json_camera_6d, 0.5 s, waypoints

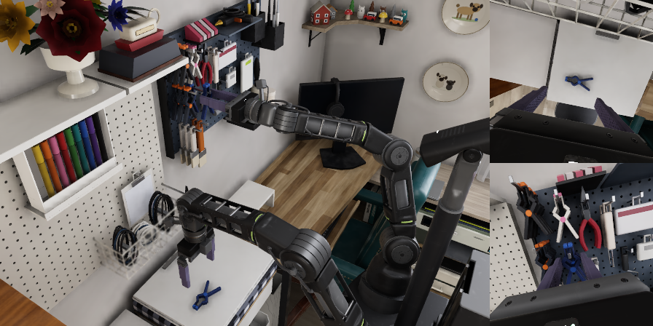R -109 -202 1274, -85 -31 43, 53 -51 68, 43. L -139 319 1258, 0 81 59, 53 -50 69, 110. Camera 2064, 0 -81 -59
{"right": {"position": [-0.109, -0.202, 1.274], "rotation": [-0.008, -0.803, -0.595, 0.528, -0.509, 0.679], "gripper": 0.043}, "left": {"position": [-0.139, 0.319, 1.258], "rotation": [-0.850, -0.310, 0.426, 0.527, -0.497, 0.690], "gripper": 0.110}}

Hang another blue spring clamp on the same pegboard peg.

{"right": {"position": [-0.139, -0.204, 1.297], "rotation": [-0.006, -0.803, -0.596, 0.528, -0.509, 0.680], "gripper": 0.032}, "left": {"position": [-0.139, 0.319, 1.258], "rotation": [-0.850, -0.311, 0.425, 0.527, -0.497, 0.690], "gripper": 0.110}}
